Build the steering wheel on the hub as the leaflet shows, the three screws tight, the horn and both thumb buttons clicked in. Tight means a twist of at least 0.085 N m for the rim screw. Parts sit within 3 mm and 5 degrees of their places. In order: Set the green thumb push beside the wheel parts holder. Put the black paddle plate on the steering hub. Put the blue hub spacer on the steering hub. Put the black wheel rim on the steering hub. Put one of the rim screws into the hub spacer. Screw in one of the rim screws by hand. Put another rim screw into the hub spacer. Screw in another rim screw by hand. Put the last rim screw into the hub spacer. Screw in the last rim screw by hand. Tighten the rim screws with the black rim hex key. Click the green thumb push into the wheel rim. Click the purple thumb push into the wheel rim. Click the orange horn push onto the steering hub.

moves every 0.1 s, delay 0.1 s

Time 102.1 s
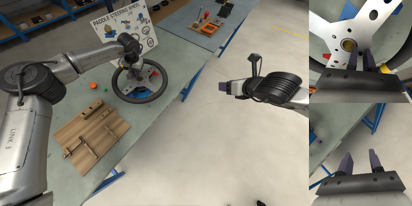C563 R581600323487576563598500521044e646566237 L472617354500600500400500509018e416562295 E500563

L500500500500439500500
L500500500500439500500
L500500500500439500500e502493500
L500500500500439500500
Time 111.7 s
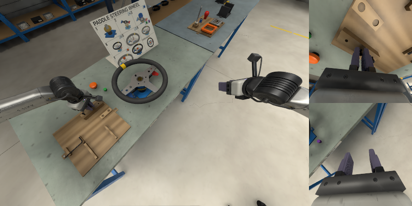C563 R581600323487576563598500521044e646566237 L410633310500600500480500402010e359567249 E500563

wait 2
L500486500e500492499
L501471500500499500500
L504460502500493500500
L509460504500485500500
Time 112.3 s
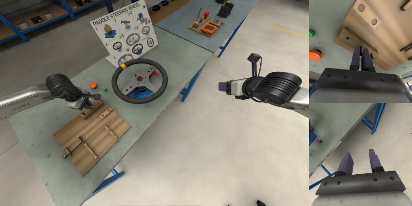C563 R581600323487576563598500521044e646566237 L410628310500600500481500402009e358564249 E500563

L519466509500473500500
L527476512500462500500e515485522
L531480514500456500500e518484525
L531480514500455500500e519485524
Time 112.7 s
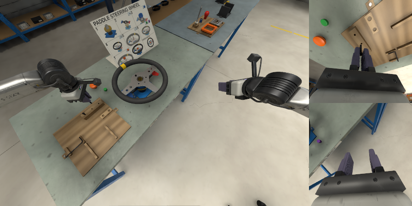C563 R581600323487576563598500521044e646566238 L417614313500600500517500401009e362559253 E500563

L530481513500454500500e520485523
L530481513500454500500
L531481514500455500500
L531482514500455499500
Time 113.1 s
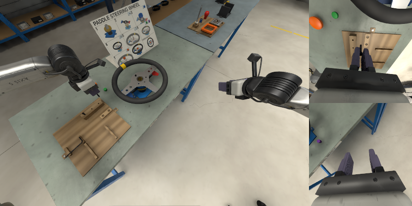C563 R581600323487576563598500521044e646566238 L430605318500600500574500432009e370552263 E500563

L531485514500454500500
L530489513500454500500e525485519
L531493513500455500500
L531496514501455500500
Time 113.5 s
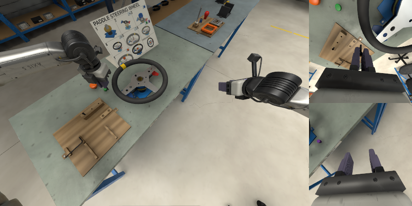C563 R581600323487576563598500521044e646566237 L443599324500600500600500492009e380547272 E500563

L531500514500454500500
L531502514500454500500
L531503514500455500500e531492517
L532504514501455500500e531492515
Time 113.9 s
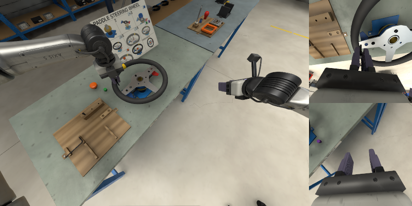C563 R581600323487576563598500521044e646566238 L456599330500600500584500554009e392543280 E500563

L532504514501454500500e533494515
L532505514500454499500e533496514
L530505513500456499500
L527507512500461500500
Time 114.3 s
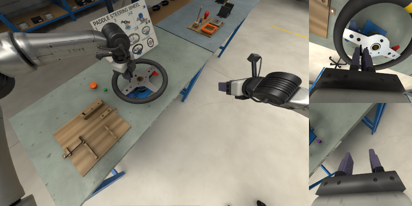C563 R581600323487576563598500521044e646566238 L469600336500600500533500594009e406541286 E500563

L518513508500474500500
L508517503500488500500
L501513500
L500505500
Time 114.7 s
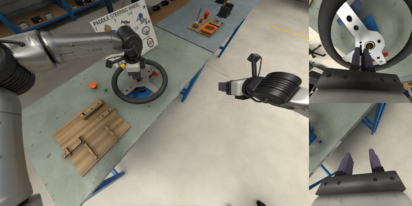C563 R581600323487576563598500521044e646566237 L477605339500600500494500600009e414542290 E500563

hold
hold
hold
hold
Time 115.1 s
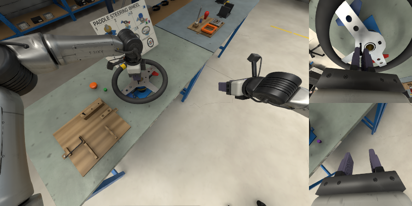C563 R581600323487576563598500521044e646566237 L477607339500600500494500600009e414543290 E500563

hold
L500501500500499500500
L500503499
L500505499
L500505500
L500506500
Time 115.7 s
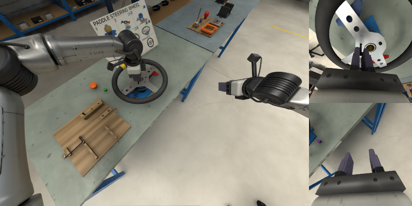C563 R581600323487576563598500521044e646566237 L477608339500600500493500600009e414543290 E500563

L500506500
L500506500
L500506500
L500506500
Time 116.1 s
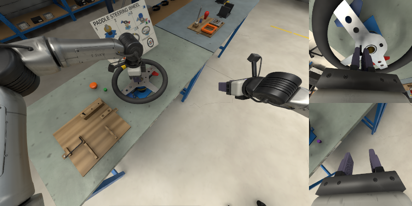C563 R581600323487576563598500521044e646566237 L477610339500600500493500600009e414544291 E500563

L500506500
L500506500
L500506500
L500506500
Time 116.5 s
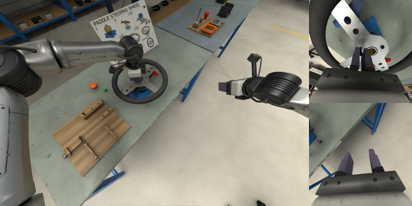C563 R581600323487576563598500521044e646566237 L477613339500600500493500600009e414546291 E500563

L500506500
L500506500
L500506500
L501506500
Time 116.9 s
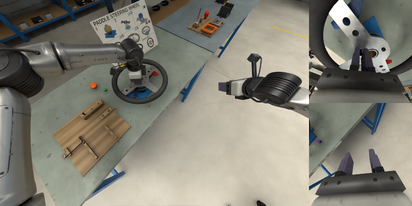C563 R581600323487576563598500521044e646566237 L477615339500600500493500600009e415547292 E500563

L500506500
L500505500
L500505500
L500500500
hold
